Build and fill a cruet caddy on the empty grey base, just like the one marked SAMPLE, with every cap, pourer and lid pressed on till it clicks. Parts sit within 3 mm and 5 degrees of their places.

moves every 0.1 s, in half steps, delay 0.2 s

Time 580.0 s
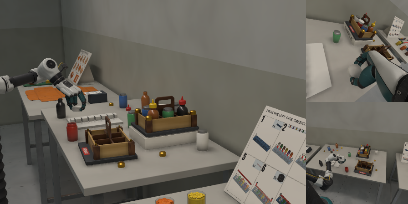C513 R407614718511598516583500445042t515518624i524574626m507574625r491541558l480537557e316577675

R482516407498564501500
R488530436498542501500
R492526469499522503500
R497508492498508501500
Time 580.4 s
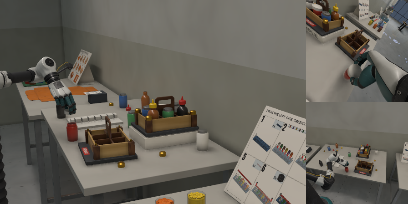C513 R403617700517598510550500413042t515518624i524574626m507574625r491541558l480537557e317570669

hold
hold
R509498506
R516500514
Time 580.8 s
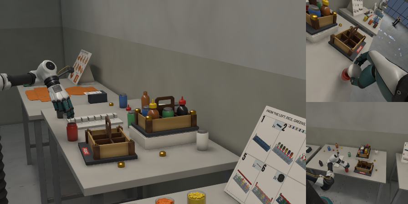C513 R403618699517598509547500411042t515518624i524574626m507574625r491541558l480537557e316571670

R513502513
R505504508
R499510503
R498514501
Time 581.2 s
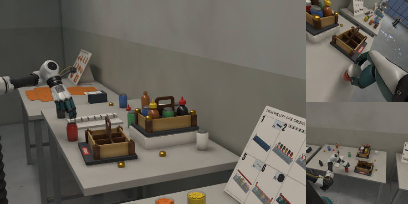C513 R405619700517598509547500411042t515518624i524574626m507574625r491541558l480537557e316578675

R498518501
R499522503
R499520503
R499516503
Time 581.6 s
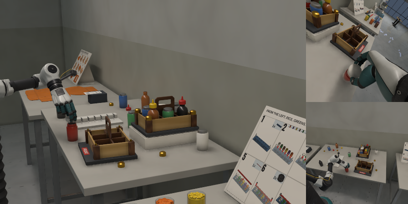C513 R405623700517598509547500412042t515518624i524574626m507574625r491541558l480537557e314581678

R499510503
R499508503
hold
hold
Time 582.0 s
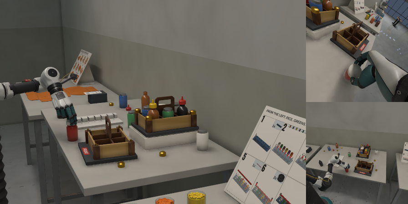C513 R405627700517598509547500412042t515518624i524574626m507574625r491541558l480537557e313584680

hold
R498502501
R498508501
R498514501
R499516503
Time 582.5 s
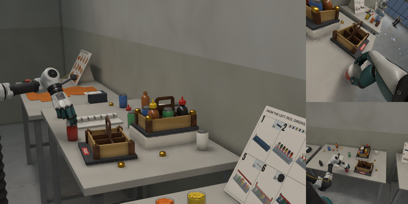C513 R405627700517598509547500412042t515518624i524574626m507574625r491541558l480537557e313584680

R499520503
R499522503
hold
R498520501
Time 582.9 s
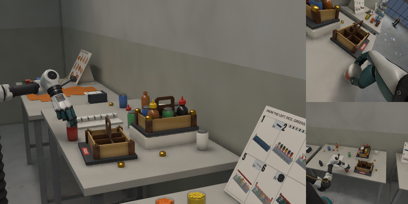C513 R405629700518598508547499412041t515518624i524574625m507574624r491541558l480537557e312585682

hold
hold
R499504503
R499490503
R499478503
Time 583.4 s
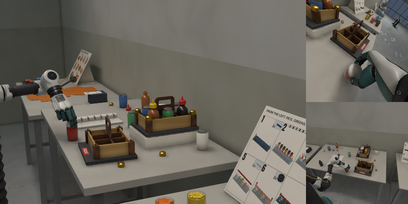C513 R405629700518598508547499412041t515518624i524574626m507574624r491541558l480537557e313585681

R498466504
R498448504
R498442504
R497458502
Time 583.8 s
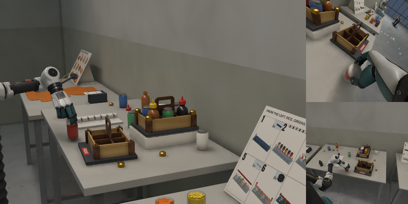C513 R405623700517598509547500411041t515518624i524574626m507574625r491541558l480537557e315581677

hold
R501496502
hold
hold
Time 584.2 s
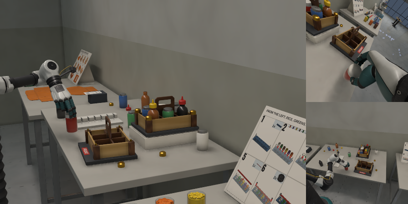C513 R405618700517598509547500412041t515518624i524574626m507574625r491541558l480537557e316577674

hold
R511474498
R529452489
R560446476
